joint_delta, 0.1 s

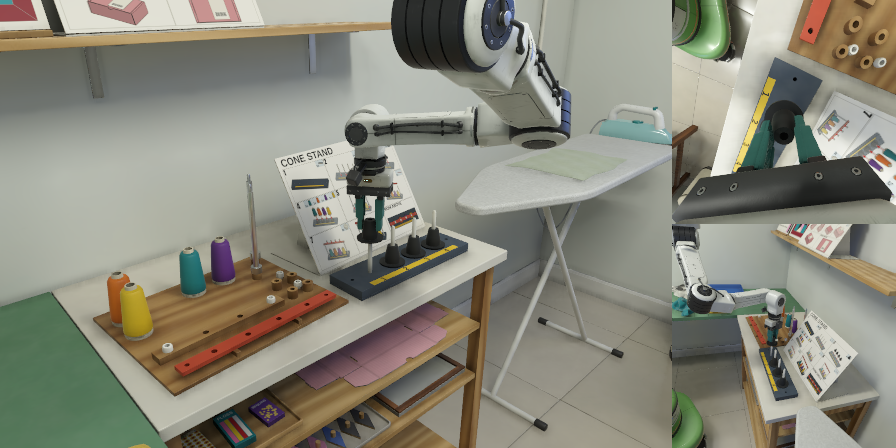R joints 110 65 -106 111 61 -85 85, 583 -387 949, 0 0 -100, 98 18 0, 31. Torso joints 584. Base. Camera 176 641 1396, 40 -84 -38, -91 -42 -2

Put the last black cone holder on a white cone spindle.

R496482475468477529490495 B500500500
